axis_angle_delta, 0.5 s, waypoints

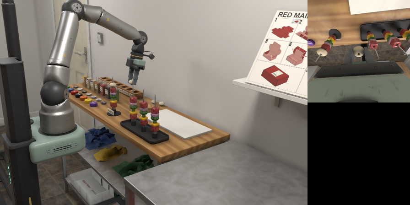R 474 77 1099, -23 0 -97, -1 -100 0, 33. Base. Camera -403 -1340 1532, 55 77 -31, 81 -58 0

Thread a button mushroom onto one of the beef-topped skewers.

position: -3.4 -6.2 3.2; rotation: -0.42 -0.91 0.04 0.9; gripper: 3.0
base: 0.0 0.0 0.0
